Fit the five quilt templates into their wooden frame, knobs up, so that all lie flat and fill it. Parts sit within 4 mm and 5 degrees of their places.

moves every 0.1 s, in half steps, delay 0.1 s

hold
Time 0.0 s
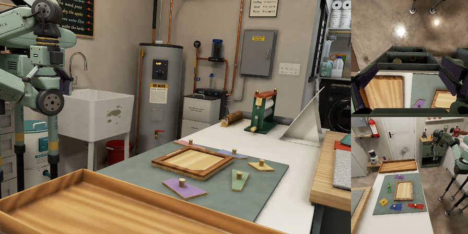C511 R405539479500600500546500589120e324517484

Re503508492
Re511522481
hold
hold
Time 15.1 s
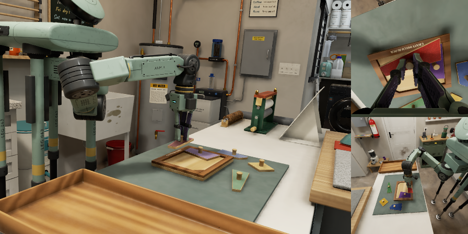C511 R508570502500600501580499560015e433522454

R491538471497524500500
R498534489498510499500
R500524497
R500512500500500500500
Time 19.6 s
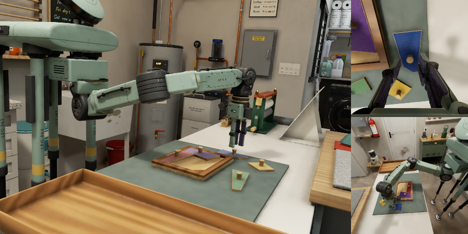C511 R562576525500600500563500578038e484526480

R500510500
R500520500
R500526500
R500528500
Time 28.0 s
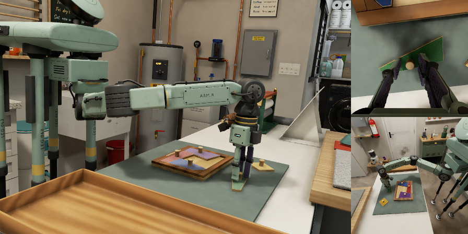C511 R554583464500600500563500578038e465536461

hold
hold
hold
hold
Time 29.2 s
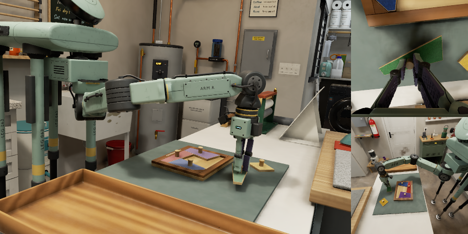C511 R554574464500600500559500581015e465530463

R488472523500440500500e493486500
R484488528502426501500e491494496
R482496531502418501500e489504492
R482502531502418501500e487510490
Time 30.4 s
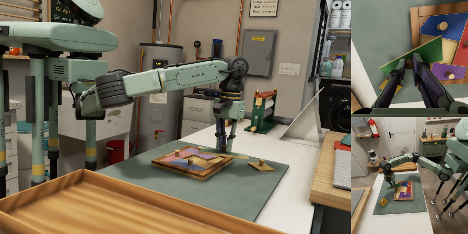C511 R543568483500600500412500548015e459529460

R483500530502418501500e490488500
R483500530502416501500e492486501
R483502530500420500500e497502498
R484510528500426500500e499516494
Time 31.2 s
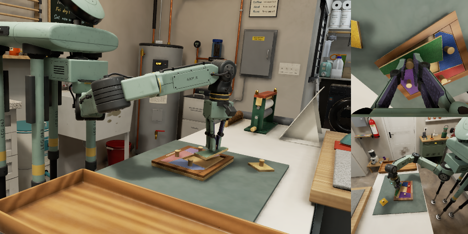C511 R537574494500600500412500453015e457533458

R500516500
hold
R500500500
hold
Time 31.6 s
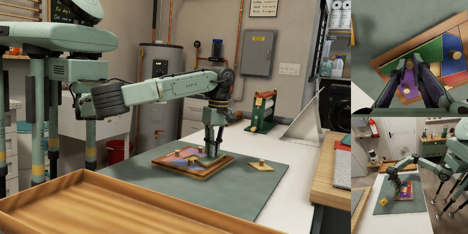C511 R537577494500600500413500451015e457535457

R500500500
hold
R500502500500502500500
R502506501
R502512501
R500516500
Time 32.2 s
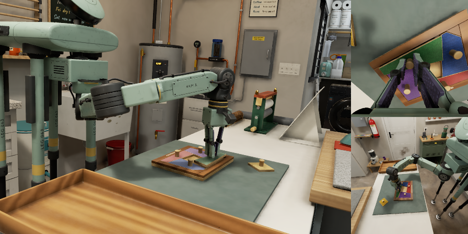C511 R538578495500600500413500452015e457536457

R498514499
R498508499
hold
hold
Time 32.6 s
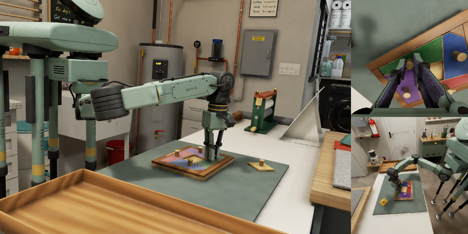C511 R537580494500600500413500452015e457537457

R500502500499500502523
hold
hold
hold
hold
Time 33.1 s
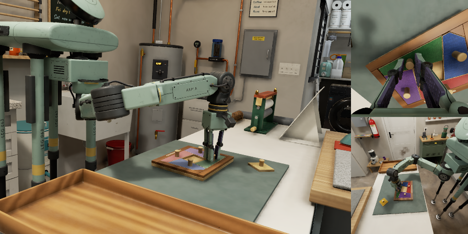C511 R537580494499600500413499452031e457537457

hold
R500492500
R500482500
R507470500500498500500
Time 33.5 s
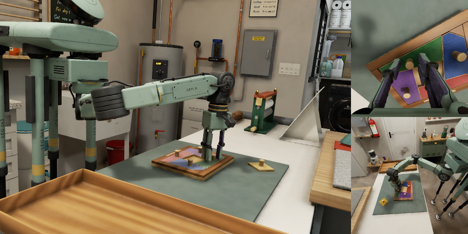C511 R537579494499600500413499452038e457536457

R522462501500496500500e519480514
R548468503500492500500e538478526
R577484507500488500500e561488538
R603496509500484500500e585500553
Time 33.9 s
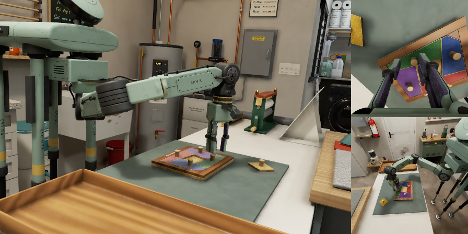C511 R544573495499600500415499448038e466532462

R617502510498482499500e593502566
R617508510500482497500e591504575
R614516510500482497500e588508583
R594518507500484497500e573510576
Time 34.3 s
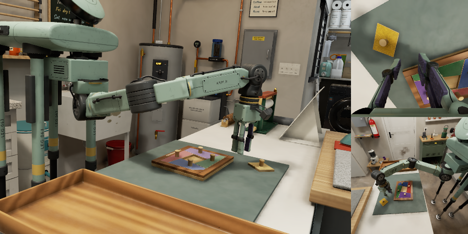C511 R568573497499600501422500437038e486533479

R564516505497488498500
R536510502
hold
R506502499500500497500
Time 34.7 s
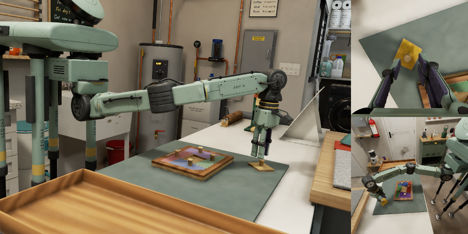C511 R580576498499600500427499432038e493535487

hold
hold
R500510500
R500520500
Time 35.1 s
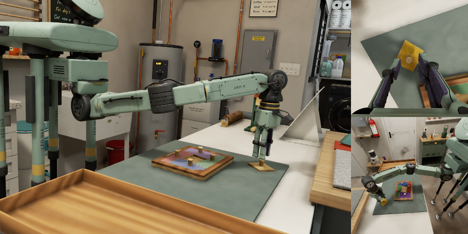C511 R581576498500600500427500432038e493535487

R500528500
R502528501
R500524500
R500516500
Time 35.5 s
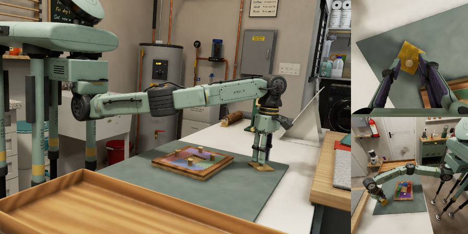C511 R581582498500600500427500432038e493538486

R500508500
hold
hold
hold
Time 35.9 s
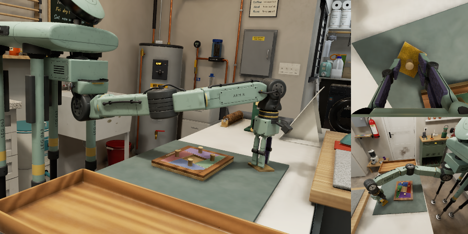C511 R581583498500600500427500432038e493539485

R500500500500500500462
hold
hold
hold
hold
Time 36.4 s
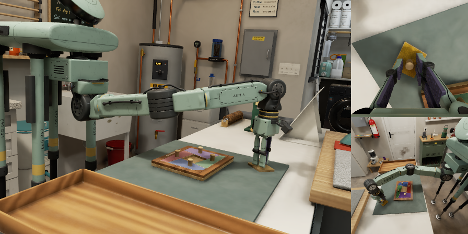C511 R581584498500600500427500432019e493539485

hold
hold
hold
R500492500
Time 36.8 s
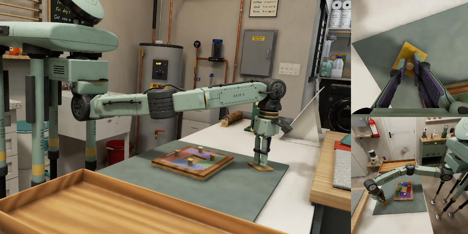C511 R581584498500600500427500432015e493539485

R500478500
R493458500500502500500
R480436500500510500500e486462495
R452436497500524500500e464460468
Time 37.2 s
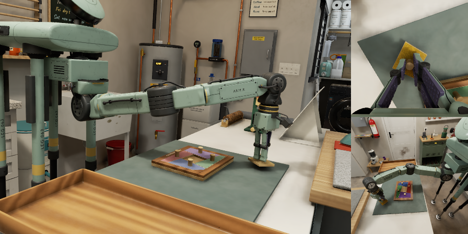C511 R579575498500600500425500434015e492534485

R420452498500542500500e438472436
R389474495502556501500e416484415
R372490495503564502500e400488413
R365498497503568502500e394490422
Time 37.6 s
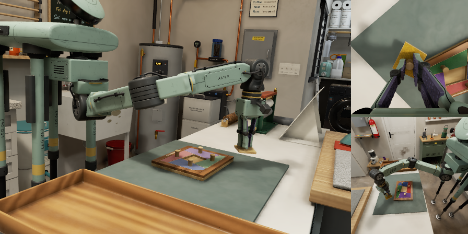C511 R558568497501600499406501466015e475530469

R364500496500570503500e393490433
R368502497502568504500e393488446
R378508497502564504500e398490457
R404520499502550504500e417498468
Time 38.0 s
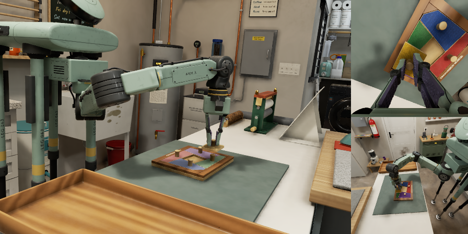C511 R531569497501600499401501514015e451527457

R437534498502534501500e444508478
R466540499502518501500
R487534500
R497520500
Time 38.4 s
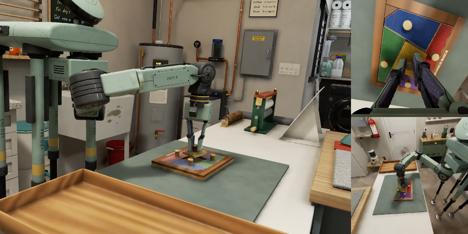C511 R522576497500600500405500530015e443529454

hold
hold
hold
R501504498
R501508498500498500500
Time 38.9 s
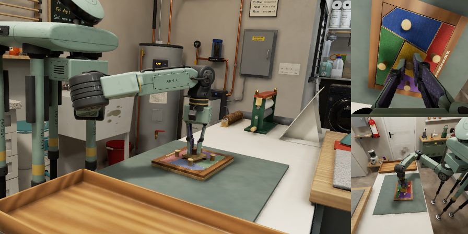C511 R522577496500600500404500530015e443530454

R501512498
R500514500
R500512500
R500510500
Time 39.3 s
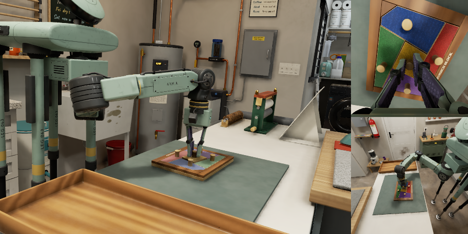C511 R522580496500600500404500529015e443532453

R498506499
hold
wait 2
R500502500500500500523
hold
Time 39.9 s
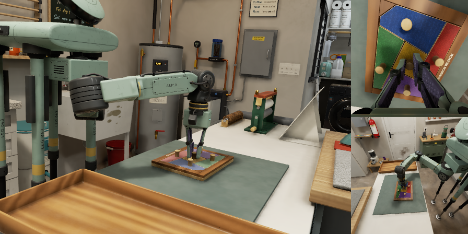C511 R522581496500600500404500529015e443532453

hold
hold
hold
hold
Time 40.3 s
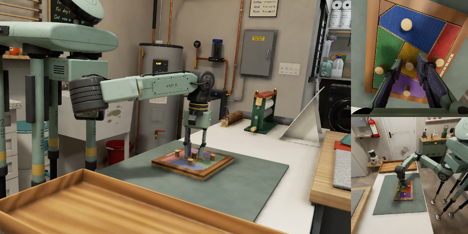C511 R522581496500600500404500529038e443532453

R500494500
R500484500
R499464502e500476507
R496444502e500468510
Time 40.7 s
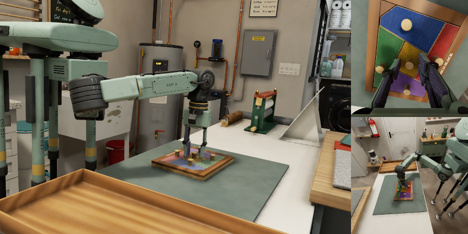C511 R522578496500600500404500529038e443530454

R484430508e491464508
R464420515e477460508
R456418520e476460509
R464424515e480464510
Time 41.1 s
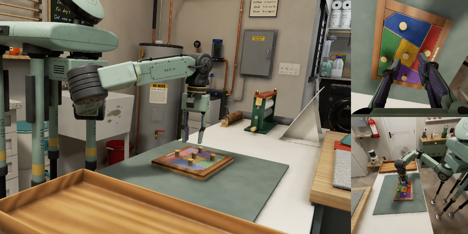C511 R517563498501600500404501529038e439522455

R477438511
R491456506
R499476502
hold
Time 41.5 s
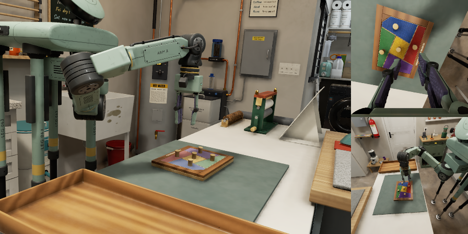C511 R513551500501600500404501529038e438518457

hold
hold
hold
hold
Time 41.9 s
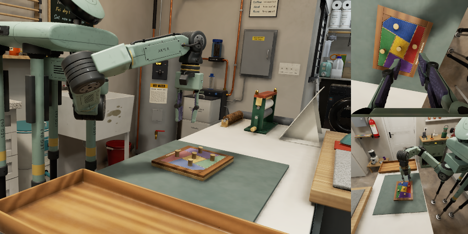C511 R513551500500600500404500529038e438518457

hold
hold
hold
hold
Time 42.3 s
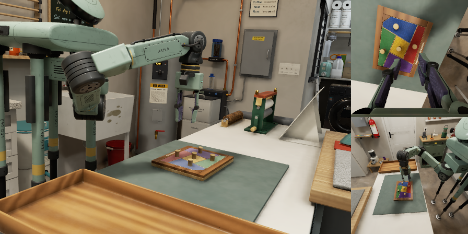C511 R513551500500600500404500529038e438518457

hold
hold
hold
hold
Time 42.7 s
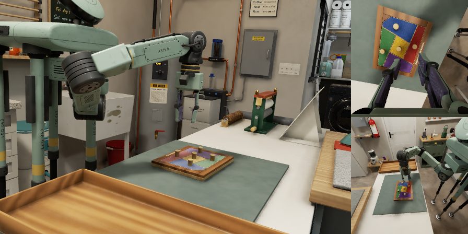C511 R513551500500600500404500529038e438518457

done
